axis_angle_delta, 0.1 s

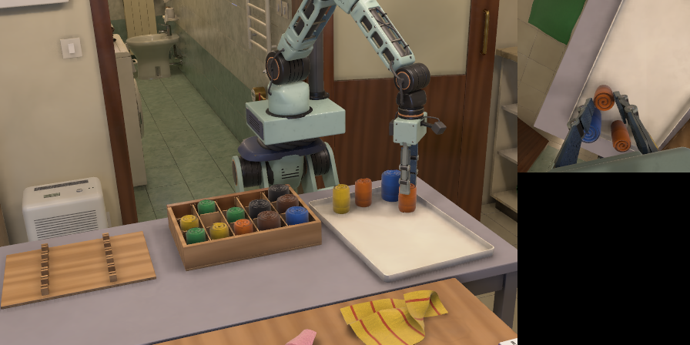R 523 160 86, 0 0 -100, 71 -71 0, 45. Base. Camera 1948 -633 801, -89 24 -39, 28 96 -5

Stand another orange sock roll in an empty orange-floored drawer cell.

position: 0.0 0.0 0.7; gripper: 4.1
base: 0.0 0.0 0.0
